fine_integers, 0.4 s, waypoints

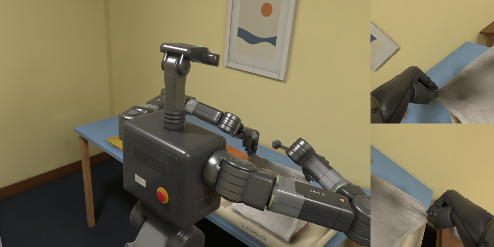R 474 -228 1045, 25 0 -97, 97 -1 25, 0, tips 15 39 124, 21 50 126, 4 48 124, -12 47 121, -28 49 109. L 479 35 1044, 26 0 -97, -97 1 -26, 0, tips 15 -37 126, 22 -53 126, 4 -52 126, -13 -47 122, -28 -49 109. Base. Camera -644 -678 1721, 65 64 -40, 71 -70 3
47391,-22769,104453,21008,20693,2669,0,1488,3879,12394,2139,5020,12563,438,4783,12438,-1239,4665,12149,-2772,4864,10922,47907,3514,104428,-20689,21008,-2738,0,1539,-3746,12554,2182,-5262,12632,387,-5195,12555,-1255,-4681,12180,-2763,-4876,10916,0,0,0

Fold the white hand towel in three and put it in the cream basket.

47377,-22827,104578,21010,20684,2655,0,1874,6879,10893,1943,3175,11709,483,4125,12092,-1239,4658,12149,-2764,4861,10922,47878,3548,104627,-20693,21002,-2731,0,1867,-7285,10874,1940,-3119,11722,494,-4300,12120,-1256,-4675,12180,-2777,-4899,10914,0,-2,-2
